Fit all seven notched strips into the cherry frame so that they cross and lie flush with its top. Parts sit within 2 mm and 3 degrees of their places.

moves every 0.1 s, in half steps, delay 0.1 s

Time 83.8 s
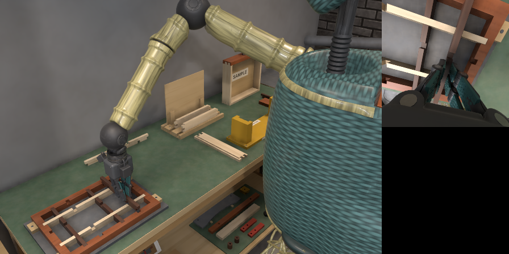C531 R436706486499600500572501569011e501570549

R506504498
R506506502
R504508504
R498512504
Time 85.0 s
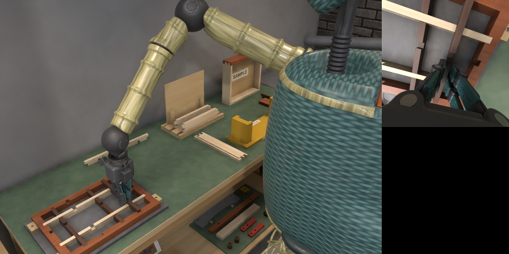C531 R436709486499600499573501569011e500571548

R498504502
R498504500e498508502
R498504498500500500500
R500506498
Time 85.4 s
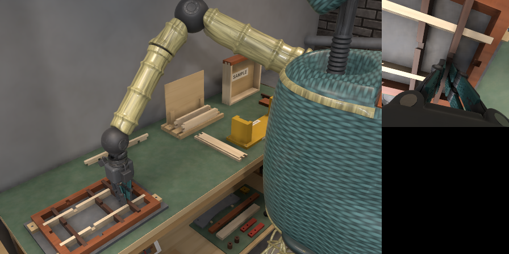C531 R436710486499600500573501569011e500572548

R502506498
R502508498
R500508500
R500506500
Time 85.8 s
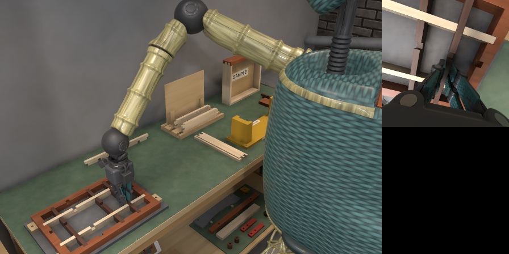C531 R436711486499600500573501569011e500573548

hold
hold
R500502500500500500511
hold
R500500500
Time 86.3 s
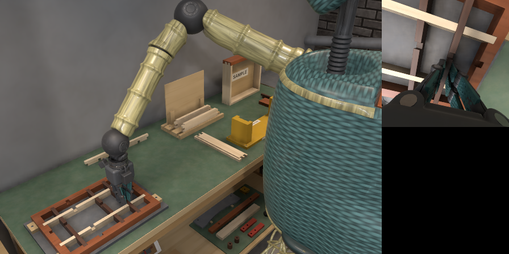C531 R436712486499600500573501569019e499573548

hold
hold
hold
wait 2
R500480502
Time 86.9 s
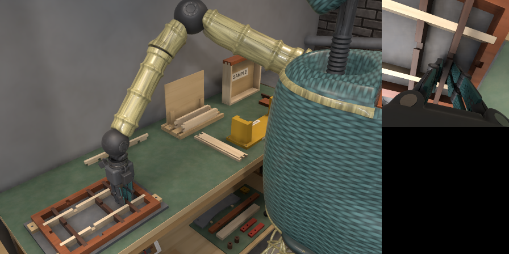C531 R436712486499600500573501569022e499573548

R498460508500504500510
R486450532500520500500e522474524
R474454558500536500500e524480534
R464466582500548498500
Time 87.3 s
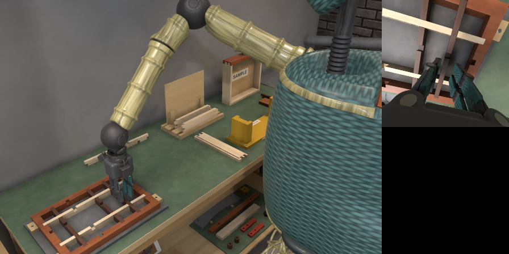C531 R435705489499600500577501564033e502569550

R460478594500556498500
R456484598500560500500e518496530
R456484598500558500500e516500528
R458484600500558500500e512502524
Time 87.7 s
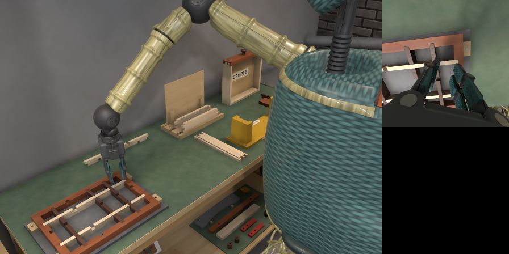C531 R427699508500600500596500529032e506567557

R456484598502560500500e510502520
R456484596502560500500e506506516
R458484598502558500500e504508514
R458484598500558500500e502510512
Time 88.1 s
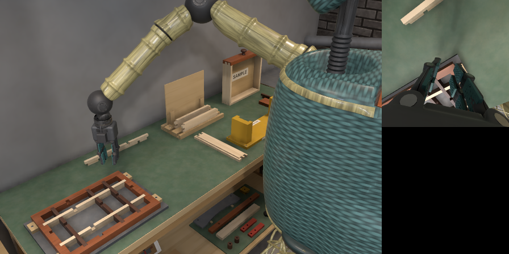C531 R417696529500600500599500485032e509568562

R458486598500558500500e500514510
R460486590502556502500e496516508
R462488584502550500500
R468494570502542500500
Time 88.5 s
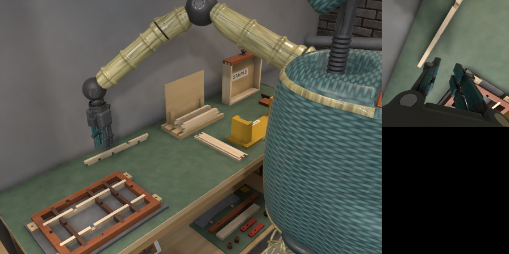C531 R408692550500600499583500444032e509571564

R476506552502532500500
R486518532502520502500
R494524516500510502500
R498524504
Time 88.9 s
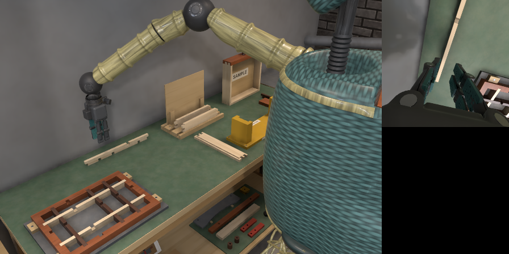C531 R403693562500600500567500426032e506576565

R500522502
R500512500502500500500
hold
R500498498
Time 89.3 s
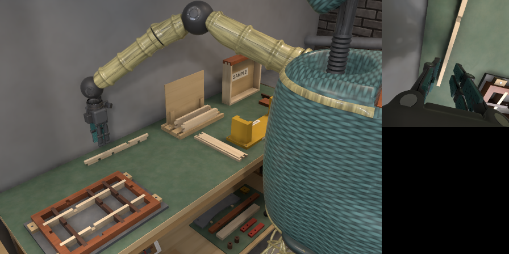C531 R402698563500600500565500424032e505579565

hold
hold
hold
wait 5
R510510508e506506514
